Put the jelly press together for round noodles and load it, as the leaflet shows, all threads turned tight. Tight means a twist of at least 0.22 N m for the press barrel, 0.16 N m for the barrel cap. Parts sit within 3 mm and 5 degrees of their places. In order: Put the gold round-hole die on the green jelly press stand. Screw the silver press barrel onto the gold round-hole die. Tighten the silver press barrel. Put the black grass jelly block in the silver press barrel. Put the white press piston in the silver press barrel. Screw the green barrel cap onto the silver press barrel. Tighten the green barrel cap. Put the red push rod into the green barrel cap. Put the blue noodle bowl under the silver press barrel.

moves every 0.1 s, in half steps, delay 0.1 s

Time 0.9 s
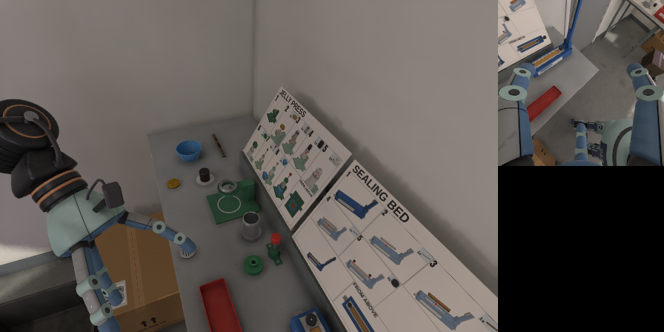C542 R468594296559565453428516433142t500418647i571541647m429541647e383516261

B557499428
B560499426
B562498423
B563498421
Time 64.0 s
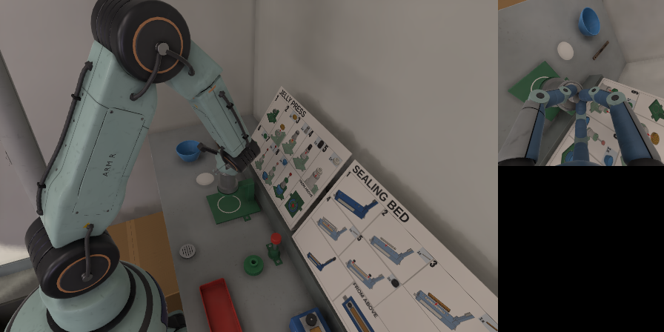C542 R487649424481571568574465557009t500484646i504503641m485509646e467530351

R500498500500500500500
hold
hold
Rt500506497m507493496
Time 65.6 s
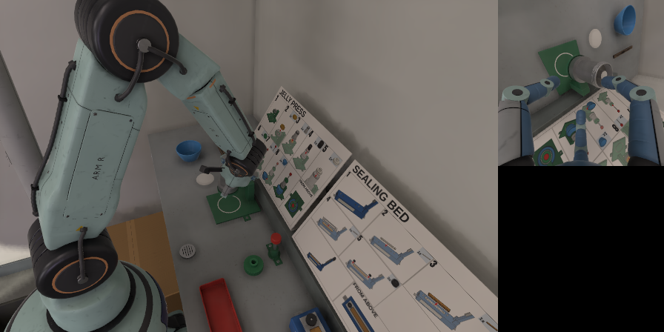C542 R493653406485584553541457580072t500455647i538522646m462522647e465527344

R521538445477446467500
R520538448478444469500
R520538448479442472500
R520538448479442474500
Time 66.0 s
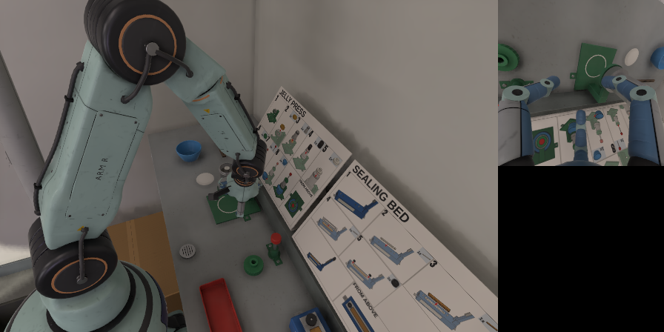C542 R498661393489594533494467594073t500455647i538522647m462522647e467528345

R522538447480442476500
R521540443480440478500
R522544439479442481500
R525550434480444485500
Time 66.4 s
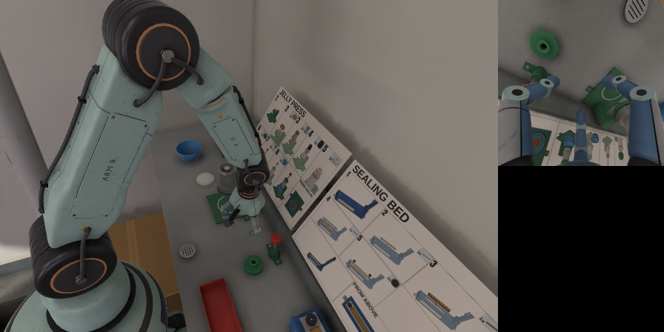C542 R503670381495599515449485585073t500455647i538522647m462522647e471531347

R526554432481450488500
R523558436486464493500
R519556446491478496500
R512546464493492498500
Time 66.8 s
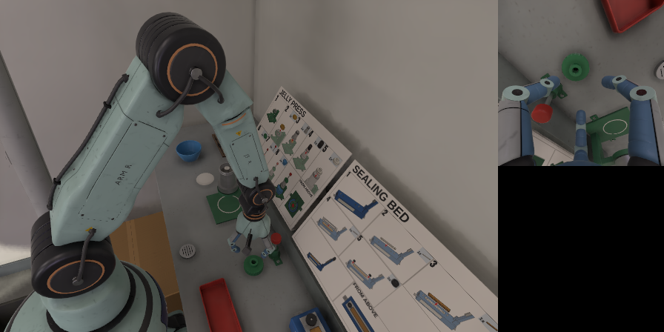C542 R508682366499600502424497565073t500455647i538522647m462522647e479537349

R506534482496502499500
R502520493
R501508498
R500504500
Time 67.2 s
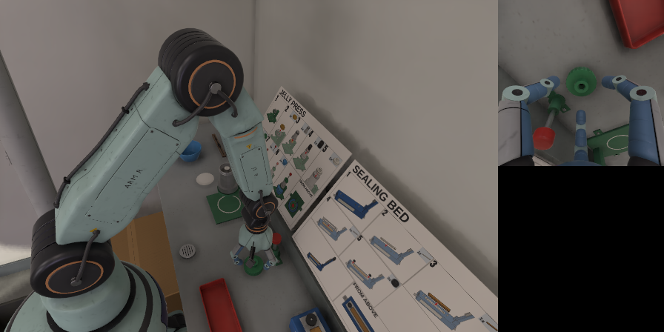C542 R509688362499600500424499564073t500455647i538522647m462522647e485542350

hold
hold
hold
R498512499501500498500
R497524497
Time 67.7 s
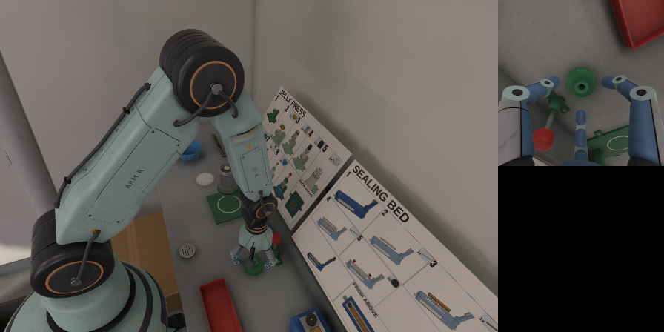C542 R509688362499600500424500565073t500455647i538522647m462522647e486543350

R498534499
R500540500
R500532500
R500518500
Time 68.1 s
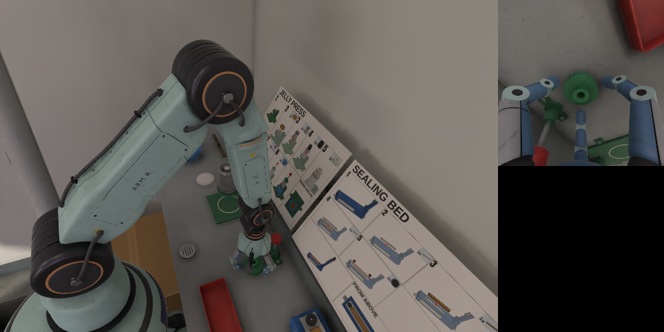C542 R509695362500600500424500565073t500455647i538522647m462522647e490548352

R500506500
R500502500
hold
hold
Rt500506500i495497500m506497500
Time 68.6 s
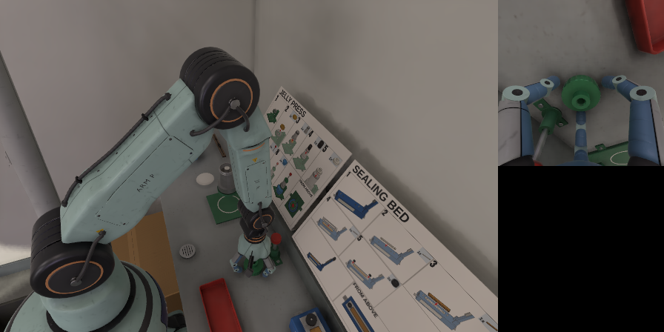C542 R509698362500600501424500565073t500455647i538522647m462522647e491550353

Rt500502500i497499500m503498500
Rt500509498i488493497m512493497
Rt500505500i496498500m505497500
Ri496498500m504498500
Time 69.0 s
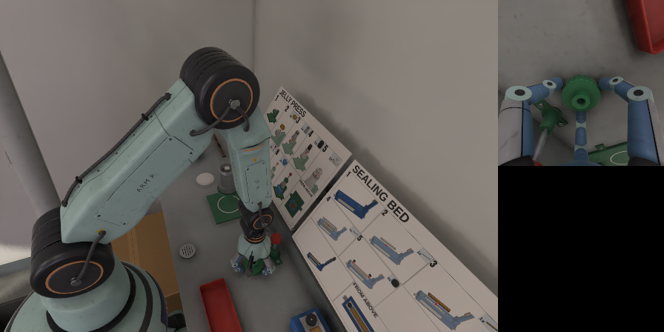C542 R509698362500600501424500565058t500462646i531518645m469518646e491550353

Rt500503500i495497500m505497499
Rt500512497i484491495m516491495
Rt500520493i475485489m525485489
Rt500521493i474485488m526485488
Rt500520493i476486489m525486489
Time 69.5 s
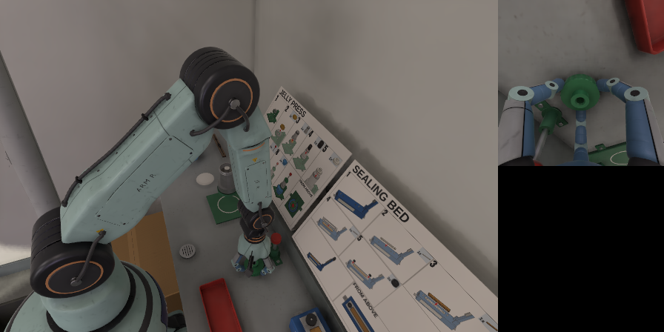C542 R509698362500600501424500565054t500464646i529517646m470517646e491550353

Rt500519494i477487490m523487490
Rt500518494i478487490
R500498500
R499484502500498500500i478487491m522487491
R496466509500492500500
R490450525500480500500
R486438541500466500500
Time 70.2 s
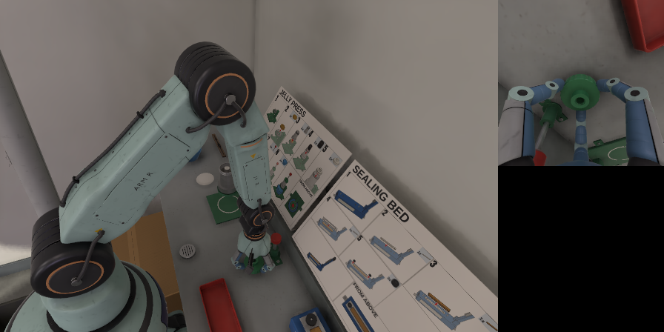C542 R508694363500600501422500562054t500464646i529517646m470517646e489547352

R479432557500454500500
R475430566500448502500
R476432568500444502500
R476436568500442502500
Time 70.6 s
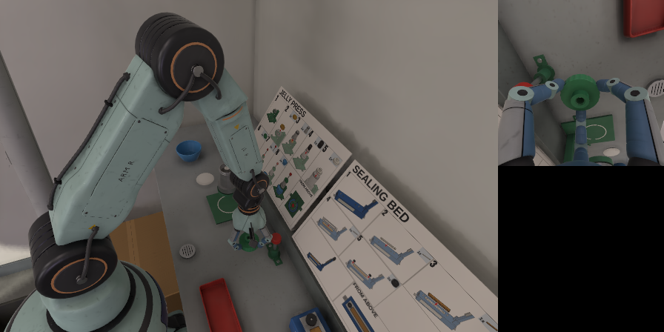C542 R504679375500600500406500534054t500464646i529517646m470517646e476537353

R476436568500440502500
R476438568500440502500
R474438568500440502500
R476438570500440500500
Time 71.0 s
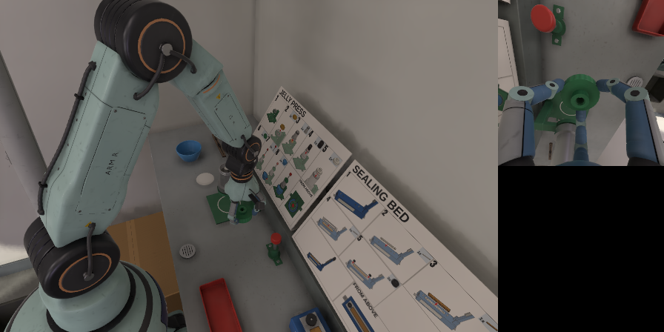C542 R499665390500600500401500490054t500464646i529517646m470517646e466531353

R476436570500442500500
R475434572500442502500
R473434573500446502500
R473434573500450502500
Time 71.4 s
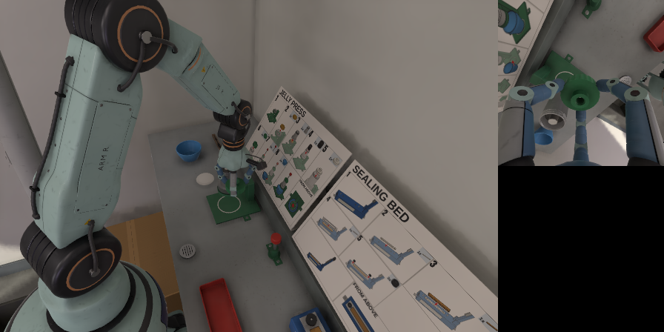C542 R493651405500600500415500448054t500464646i529517646m470517646e458528353

R476440568500458500500
R478448561500468500500
R485466545500480502500
R491484529502490501500
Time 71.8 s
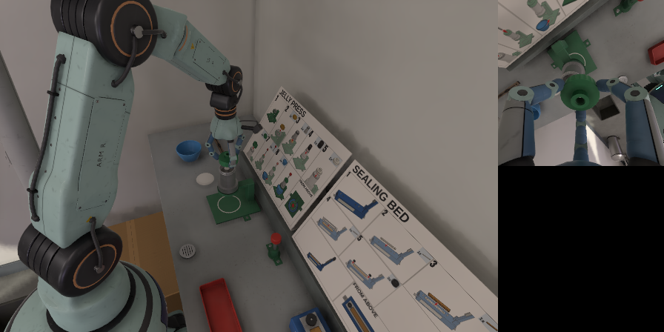C542 R488637420501600499436500423054t500464646i529517646m470517646e454527356

R496498516
R497506505
R500506500
R502504500
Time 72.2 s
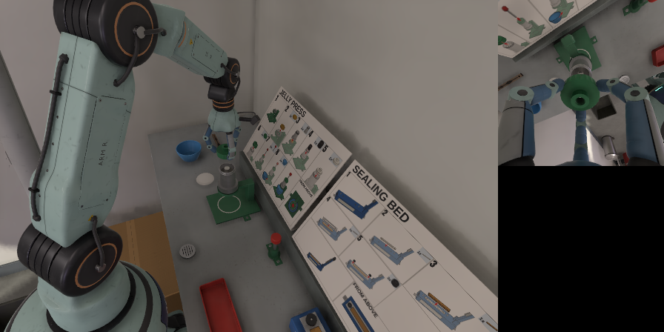C542 R486636424500600500440500420054t500464646i529517646m470517646e454528357

hold
R500502500i479486491
hold
hold
hold
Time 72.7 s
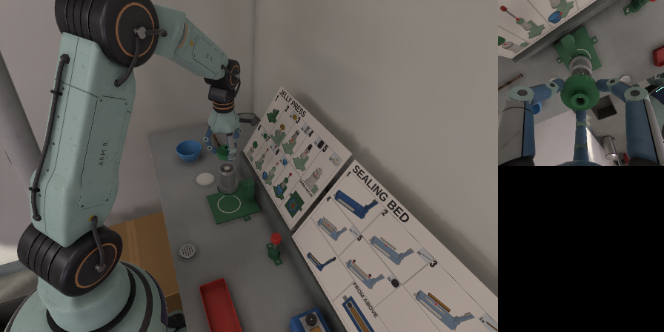C542 R487637424500600500439500420054t500464646i529517646m471517646e454528358

R500512500
R500526500
R500542500
R500552498
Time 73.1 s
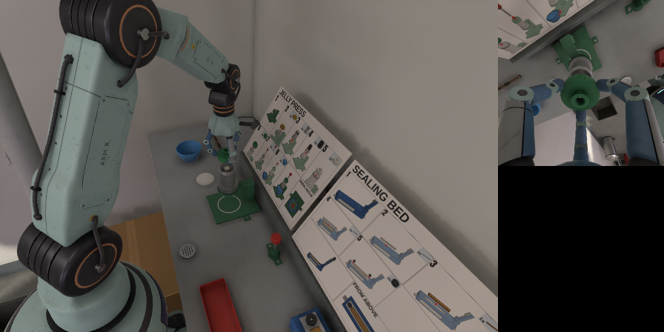C542 R487641424500600500439500420054t500464646i530517646m471517646e455529359

R500546498
R498536500
R498524500
R500516500
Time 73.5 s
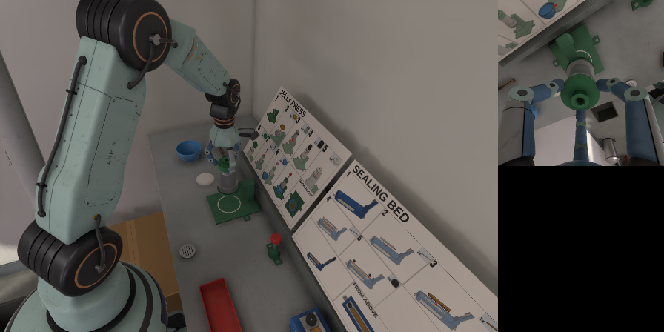C542 R486650424500600500439500420054t500464646i530517646m471517646e457532363

hold
R500502500
hold
hold
R500502500500546500500t500515496i482488493m518488493
